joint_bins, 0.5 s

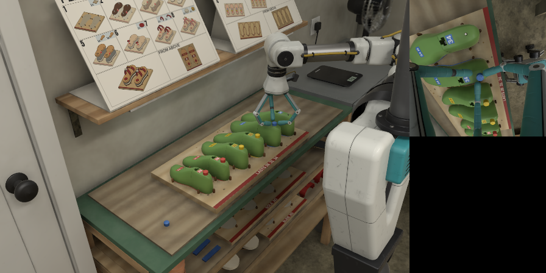R joints 78 76 -76 121 85 -91 -88, 485 -389 87, 0 0 -100, -69 72 0, 26, tips 0 -20 167, 17 9 167, -17 9 167. Torso joints 318. Base. Camera -148 606 785, 59 -61 -53, -74 -67 -5

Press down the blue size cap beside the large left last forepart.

128 129 129 131 129 127 130 34 128 130 128 126 127 128 130 127 128 128 128 128 128
